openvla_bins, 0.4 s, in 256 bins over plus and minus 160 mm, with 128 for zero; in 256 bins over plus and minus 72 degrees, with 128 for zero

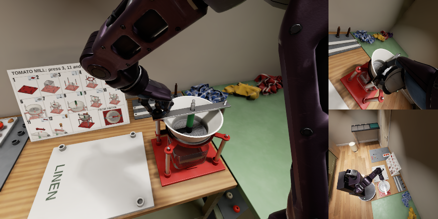R -21 6 412, 0 75 66, 88 -31 35, 12, tips 20 28 103, 25 50 104, 2 54 104, -9 35 48, -18 35 43. Base. Head -14 41. Camera 530, 0 -75 -66

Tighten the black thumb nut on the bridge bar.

128 128 128 128 110 112 67 127 97 143 134 144 133 126 147 136 129 128 128 128 128 128 128 128 128 128 128
